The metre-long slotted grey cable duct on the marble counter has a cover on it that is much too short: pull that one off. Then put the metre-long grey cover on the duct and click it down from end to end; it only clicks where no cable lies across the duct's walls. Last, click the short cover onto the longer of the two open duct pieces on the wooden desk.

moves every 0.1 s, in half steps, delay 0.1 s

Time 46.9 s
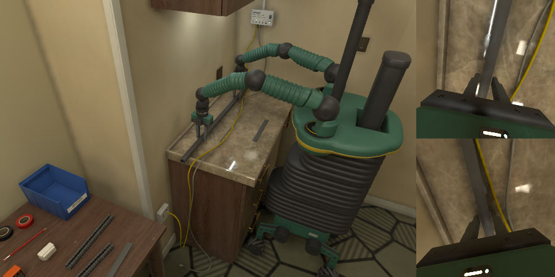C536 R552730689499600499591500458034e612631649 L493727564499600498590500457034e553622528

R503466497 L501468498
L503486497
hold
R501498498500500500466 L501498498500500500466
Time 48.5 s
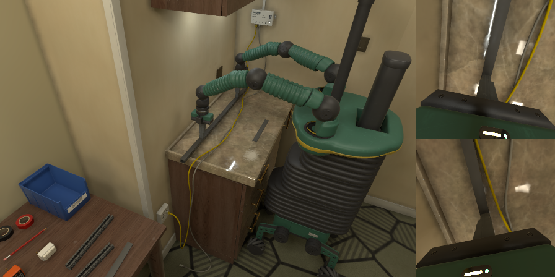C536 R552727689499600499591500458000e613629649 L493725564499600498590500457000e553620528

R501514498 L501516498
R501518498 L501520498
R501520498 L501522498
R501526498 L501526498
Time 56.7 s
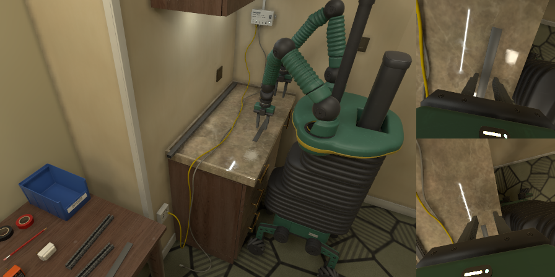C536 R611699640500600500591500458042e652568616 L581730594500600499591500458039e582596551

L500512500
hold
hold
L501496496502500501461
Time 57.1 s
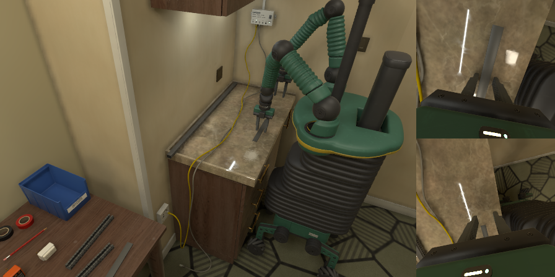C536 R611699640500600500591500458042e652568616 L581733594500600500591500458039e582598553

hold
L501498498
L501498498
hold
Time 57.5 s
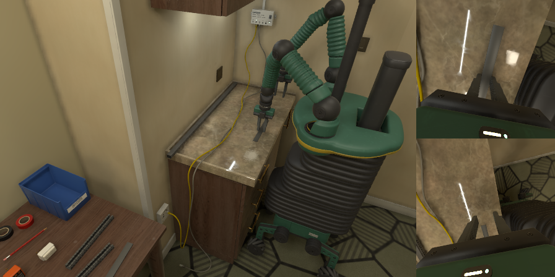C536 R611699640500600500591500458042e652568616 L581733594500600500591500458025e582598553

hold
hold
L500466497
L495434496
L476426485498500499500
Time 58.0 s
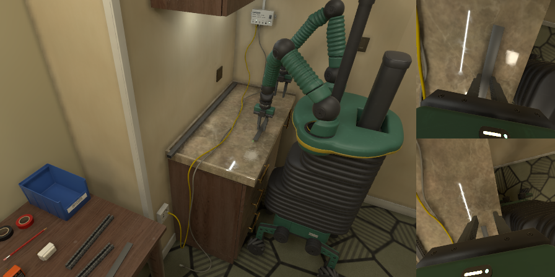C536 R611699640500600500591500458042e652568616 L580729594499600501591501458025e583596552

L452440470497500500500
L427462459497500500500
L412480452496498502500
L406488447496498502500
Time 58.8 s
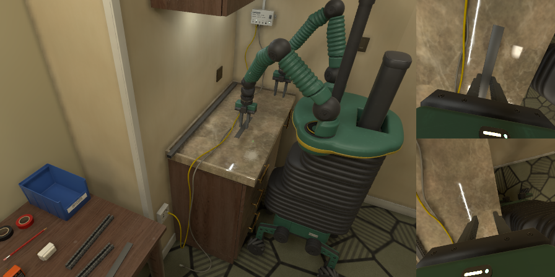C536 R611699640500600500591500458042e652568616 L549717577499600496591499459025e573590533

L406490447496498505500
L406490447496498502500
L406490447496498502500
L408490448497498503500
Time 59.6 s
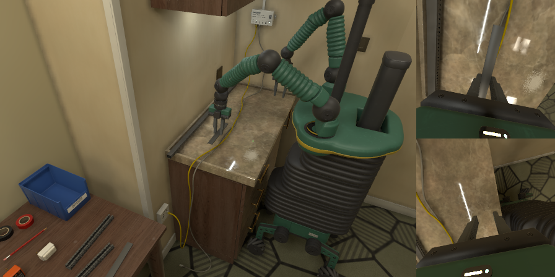C536 R611699640500600500591500458042e652568616 L515714558497600491592500462025e562598521

hold
hold
hold
L502498501
L500498503
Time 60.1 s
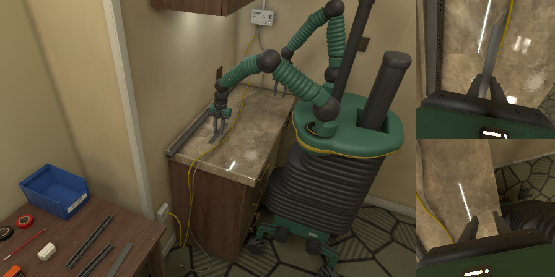C536 R611699640500600500591500458042e652568616 L515714558496599491592500462025e562598521

L502498501
hold
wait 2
B500501500
B500506500
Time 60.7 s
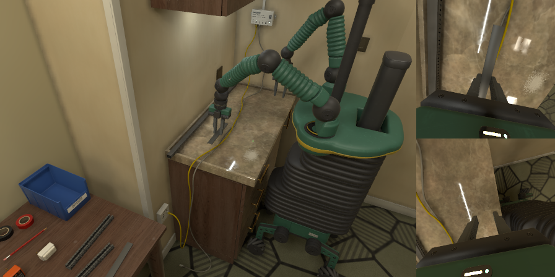C536 R611699640500600500591500458042e652568616 L515714559496600491592500462025e562598521

B500513500
B500520500
B500526500
B500532499
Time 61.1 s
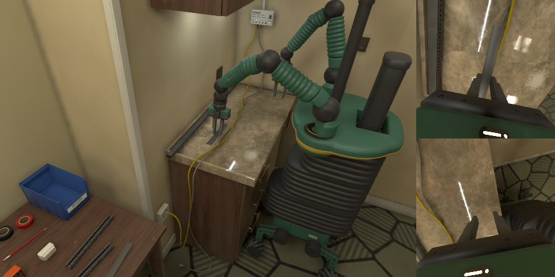C536 R609699636500600500591500458042e650568611 L513714555496599490592500462025e560598517

B499538499
B499543500
B500548500
B500553499
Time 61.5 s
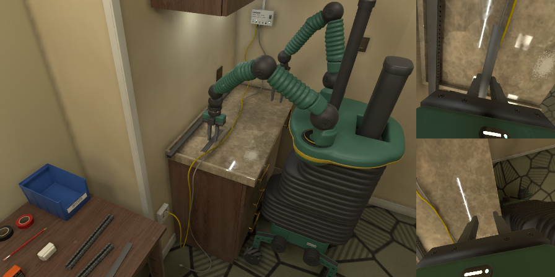C536 R603699621500600500591500458042e643568596 L506714540496599491592500461025e553598502

B499557499
B499561499
B500565499
B500568499
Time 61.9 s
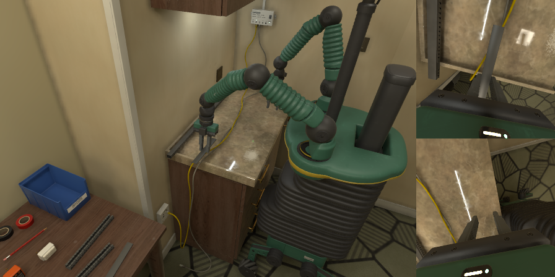C536 R592699599500600500591500458042e633568574 L496714518496599491592500461025e543598480

B499570500
B499571500
B500572499
B500573499
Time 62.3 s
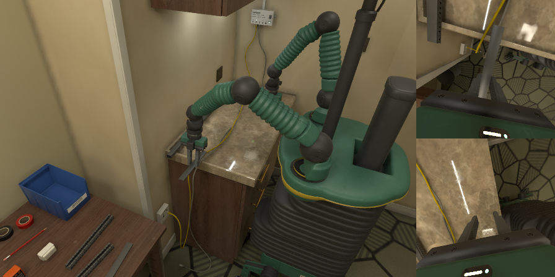C536 R580699571500600500591500458042e620568546 L483714490496600491592500461025e530598452

B499573499
B499571499
B499570499
B500568499
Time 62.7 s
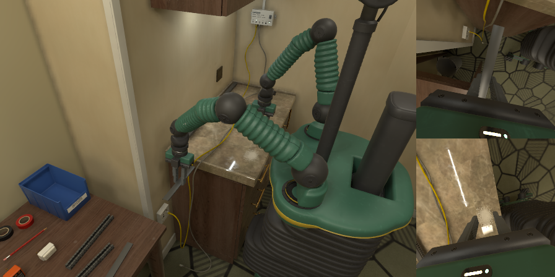C536 R567699542500600500591500458042e607568518 L470714462496600491592500461025e517598424

B500566500
B499562500
B499558499
B500554499
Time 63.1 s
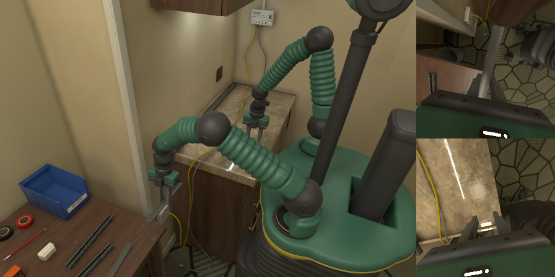C536 R554699516500600500590500457042e595568491 L457714436496600491592500461025e504598398

B500550499
B499545500
B499539500
B500533500
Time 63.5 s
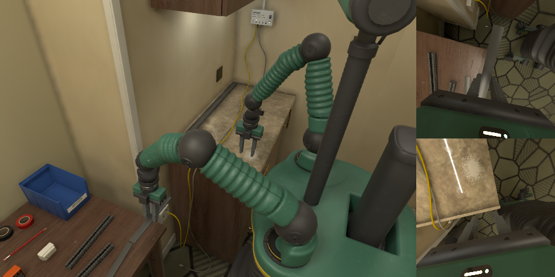C536 R545699496500600500590500457042e586568471 L448714416496600491592500460025e495598378

B500528500
B500521500
B500514499
B500508500
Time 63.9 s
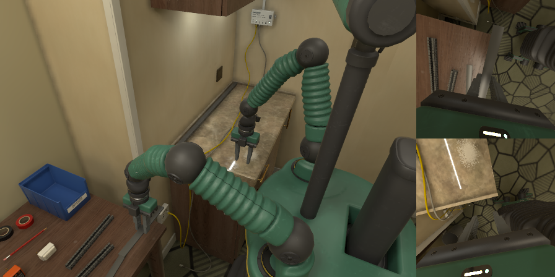C536 R540699484500600500590500457042e581568460 L443714404496600491592500460025e490598367

B503504500
B513503500
B528506499
B541511499
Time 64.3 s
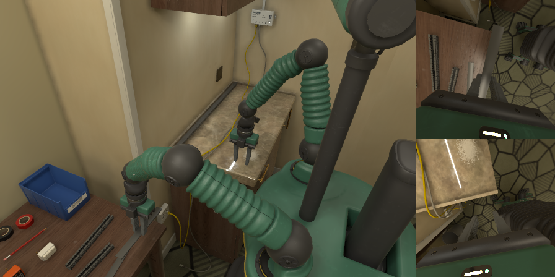C536 R538699483499600500590501457042e577568459 L441714403495600491592501460025e486598366

B550514499
B554515499
B553514500
B546511500
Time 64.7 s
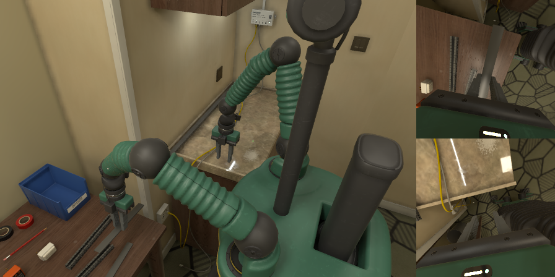C536 R516699488500600500590500457042e557568463 L419715408496599491592500460025e465598370

B534508499
B520504499
hold
hold
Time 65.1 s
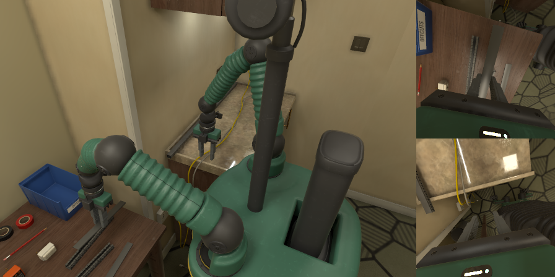C536 R500699491501600500590500457042e542568466 L402715412497600491592499460025e450598374

hold
hold
hold
hold
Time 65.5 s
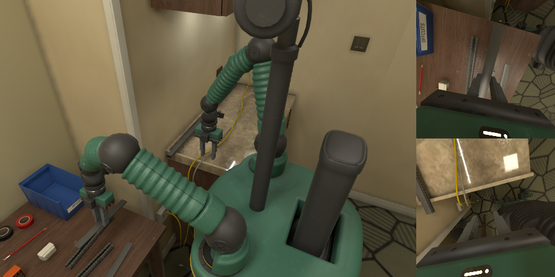C536 R502699491500600500590500457042e542568466 L404714412496599491592500460025e450598374

hold
hold
hold
hold
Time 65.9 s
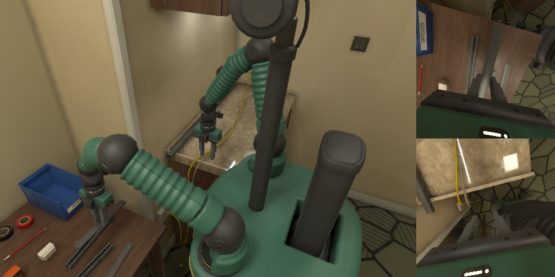C536 R501699491500600500590500457042e542568466 L404714412496600491592500460025e450598374

L480520499504498498500
L462540499507498498500
L453552497508498496500
L451550496508496496500
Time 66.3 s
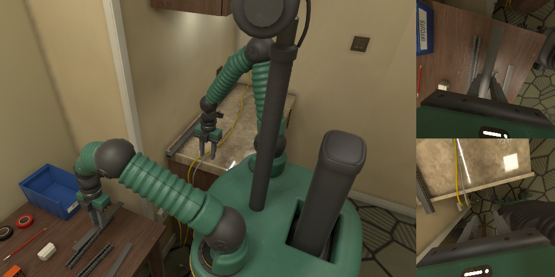C536 R501699491500600500590500457042e542568466 L400718412497600493592500461025e447603373

L453550497508496499500
L459550499508498499500
L473548498506498500500
L487544500
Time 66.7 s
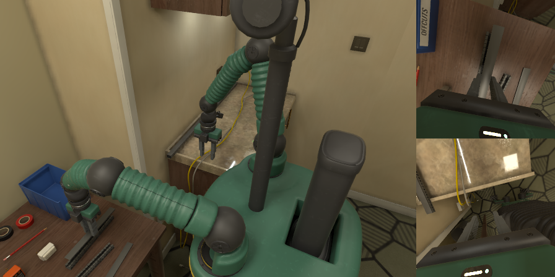C536 R501699491500600500590500457042e542568466 L390730411500600498593499463025e440617372

L496532499
L500522500
L501516498
L503512500
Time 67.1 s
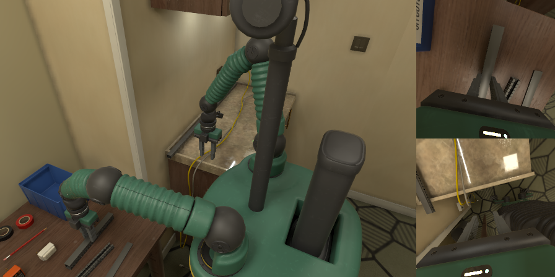C536 R501699491500600500590500457042e542568466 L388738411500600500593500463025e438624373

L504508498
hold
hold
L500500500500500500500
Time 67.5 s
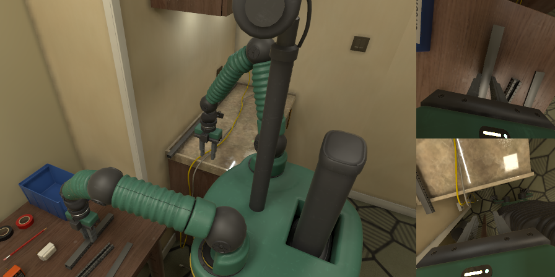C536 R501699491500600500590500457042e542568466 L388739411499600500593501463025e438624373

hold
hold
hold
L501498498
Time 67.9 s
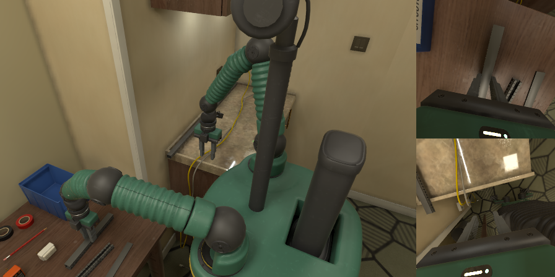C536 R501699491500600500590500457042e542568466 L387739412499600500593501463025e438624373

hold
hold
hold
L503498500500500500513
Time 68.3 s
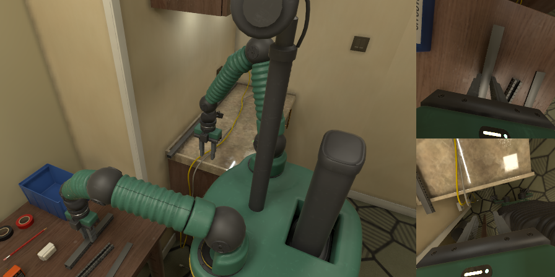C536 R501699491500600500590500457042e542568466 L387739412499600500593501463025e438624373

hold
L501496498
hold
hold
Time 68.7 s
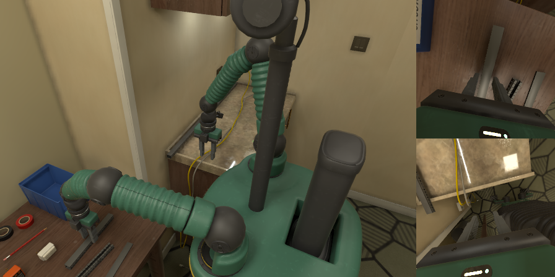C536 R501699491500600500590500457042e542568466 L387739412499600500593501463038e438624373

L503502500
L504512498
L504514498
hold
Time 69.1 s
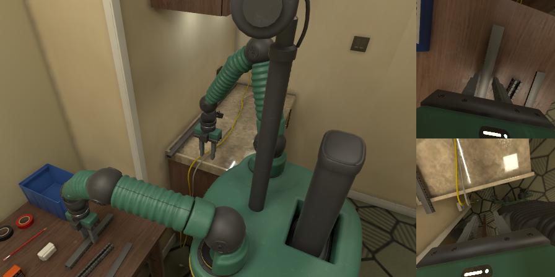C536 R501699491500600500590500457042e542568466 L388740411499600500593501463038e438625373

hold
L503496500501500498462
hold
L501496498500500500500
